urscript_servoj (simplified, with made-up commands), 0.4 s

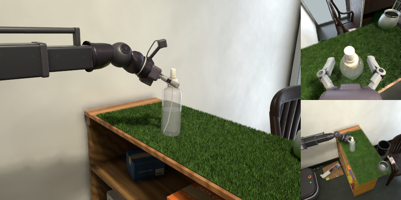R joints 1 95 97 -35 -35 -140, 880 -82 445, 81 -34 -47, -39 -92 -1, 70. Torso joints 557. Camera 312 -675 614, 60 75 -27, 78 -62 2
servoj([0.0229, 0.095, 0.097, -0.6023, -0.6098, -2.4374])
rq_move(1)
set_torso([0.557])

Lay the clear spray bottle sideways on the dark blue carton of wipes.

servoj([0.0243, 0.096, 0.098, -0.6002, -0.6095, -2.4394])
